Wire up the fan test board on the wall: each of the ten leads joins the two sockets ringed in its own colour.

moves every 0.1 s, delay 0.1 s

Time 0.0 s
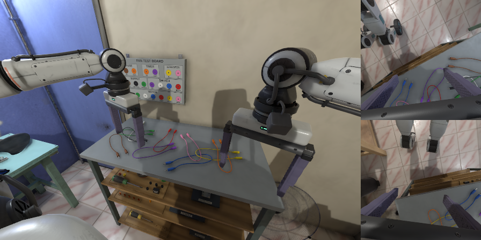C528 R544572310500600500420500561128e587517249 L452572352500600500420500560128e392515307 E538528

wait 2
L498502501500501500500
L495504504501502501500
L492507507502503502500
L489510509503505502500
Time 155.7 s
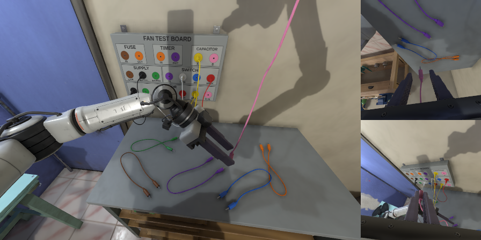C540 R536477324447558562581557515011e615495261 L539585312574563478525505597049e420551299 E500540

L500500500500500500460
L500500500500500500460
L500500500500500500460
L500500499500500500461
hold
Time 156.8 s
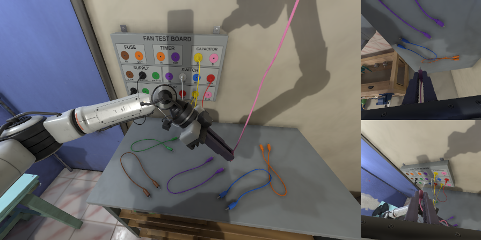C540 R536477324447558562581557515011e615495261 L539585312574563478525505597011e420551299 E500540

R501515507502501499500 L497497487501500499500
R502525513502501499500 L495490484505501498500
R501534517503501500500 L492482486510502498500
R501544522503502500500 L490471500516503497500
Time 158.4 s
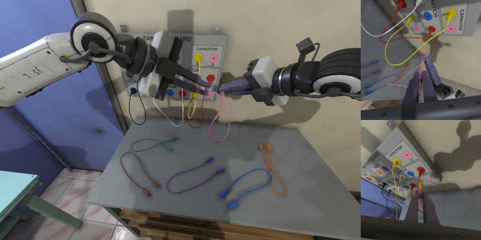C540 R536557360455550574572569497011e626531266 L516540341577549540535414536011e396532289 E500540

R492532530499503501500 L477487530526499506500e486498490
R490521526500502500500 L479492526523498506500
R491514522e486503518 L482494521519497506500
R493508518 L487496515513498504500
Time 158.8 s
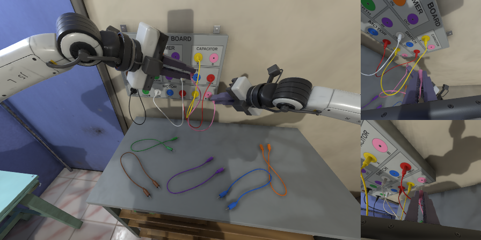C540 R533570372458550575570571492011e620535275 L506534354572538558543410504011e391532285 E500540

R494506514 L491497509509499503500
R497504507 L495499505
R499501502
hold
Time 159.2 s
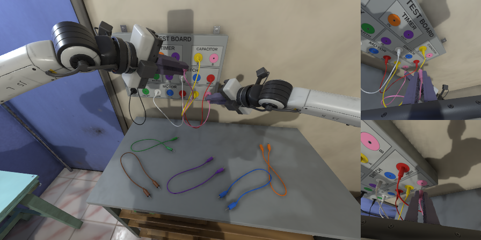C540 R531573377458550576570571492011e617535278 L503534357570534563547412495011e390533285 E500540

hold
hold
R500500503500499500500
R501499507
R501499508
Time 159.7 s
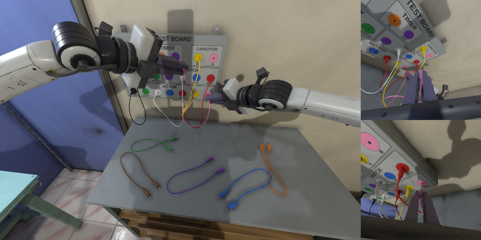C540 R531573378457550575571571493011e617535279 L503534357570534563547412495011e390533285 E500540

R501500508
R500500508
R501500509501500500500
R501500509
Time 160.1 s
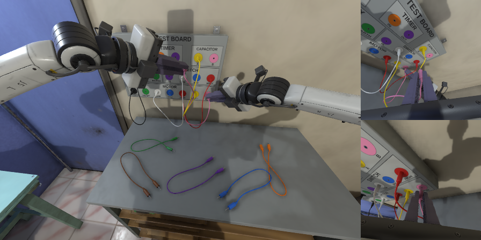C540 R531573382457550575571571493011e615535280 L503534357570534563547412495011e390533285 E500540

R502500511501501500500
R502500512
R502500514
hold
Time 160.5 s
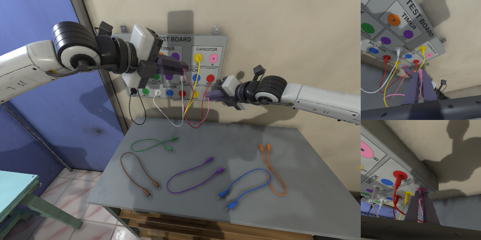C540 R531573385457550575570571493011e614535282 L503533357570534563547412495011e390533285 E500540

R502499509
R501499503e501499499 L500501502500500500500
R501499498501501500500e503499497
R500499497e502500498
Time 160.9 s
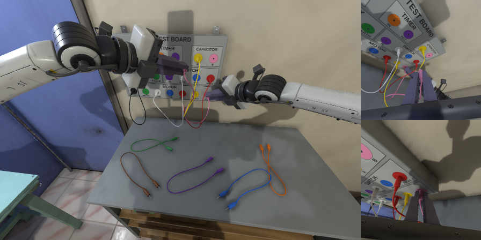C540 R531573384457550575571570493011e614535281 L503534357570534563547412495011e390533285 E500540

Re501500499 L500500499
hold
hold
R500499497500499500515
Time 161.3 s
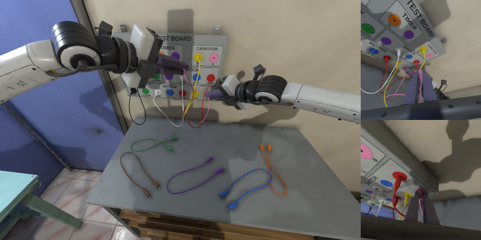C540 R531573384458550576571571493011e614535281 L503534357570534563547412495011e390533284 E500540

hold
hold
hold
hold
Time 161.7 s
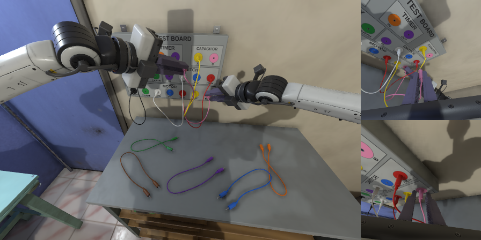C540 R531573383457550575571571494026e614535281 L503533357570534563547412495011e390533285 E500540

hold
L501499501
R503497495 L505497502500500502500
R506493488 L510495504501500505500
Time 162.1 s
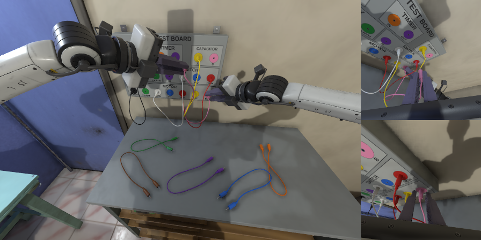C540 R532572382457550575571570493026e615534280 L504533357570534563548412495011e391532285 E500540

R510488480 L518491506501500509500
R512485473 L525488509502500512500
R514483465 L532488514502500514500
R515483459499500500474e522493468 L536491520502499514500e550470518
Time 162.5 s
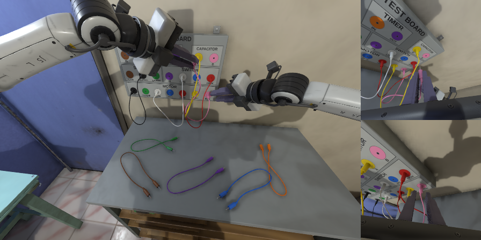C540 R537566371457550576571571494026e623533271 L514529362563544564562422493011e405523293 E500540

R514486460e520495468 L533499523501499510500
R511490465e516496471 L526507524501499506500
R507494474 L519511522501500502500
R505496482 L514510518
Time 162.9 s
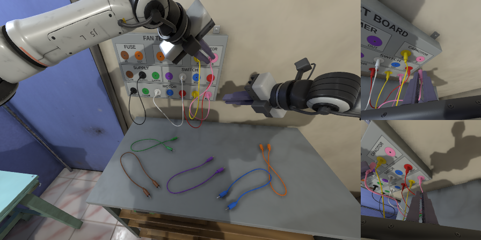C540 R542561355457550575570571493000e630531258 L526530372557551564571430492011e422518298 E500540

R503498491 L510509515
L508507512
R500501500 L505505506
hold
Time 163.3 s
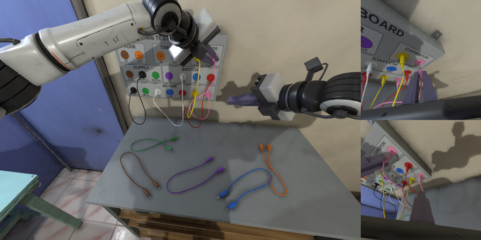C540 R543560353457550575571570493000e631531256 L530533377558550564570429492011e427520300 E500540

hold
L499499500
hold
hold
hold
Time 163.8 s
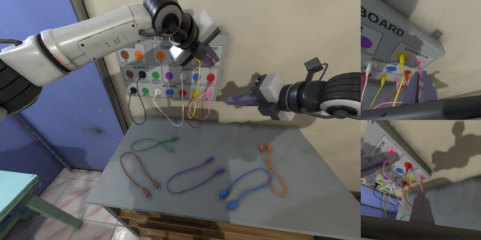C540 R543560353457550575571570493000e631531256 L530533377558550564570429492011e427520300 E500540

L500499501
hold
hold
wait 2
L501501502
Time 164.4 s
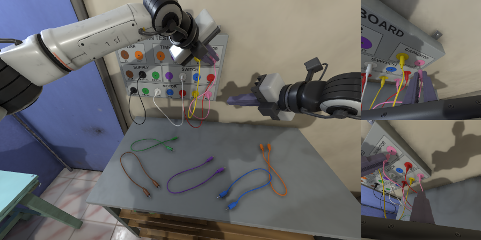C540 R543560353457550575571570493000e631531256 L530533377558550565570429492011e427520300 E500540

L501501506
L501501508
L501500508501500500500
L501500508
